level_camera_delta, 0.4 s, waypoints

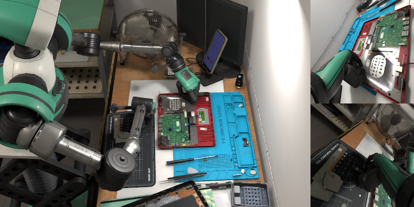R -121 1240 1227, 0 100 0, -1 0 100, 12, tips 18 28 106, 18 66 108, 6 43 74, -10 41 65, -22 39 59. L 57 1238 1340, 1 100 0, -69 1 73, 1, tips 17 -35 107, 18 -59 108, 7 -44 75, -10 -40 66, -21 -39 60. Base. Camera 1246, -4 68 73, 100 6 0

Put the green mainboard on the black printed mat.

R501491500500500500501t500500501i500500500m500500500r500500501l500500501 L500505500500500501503t500500500i498496503m500500500r500500500l501500500 B500500500
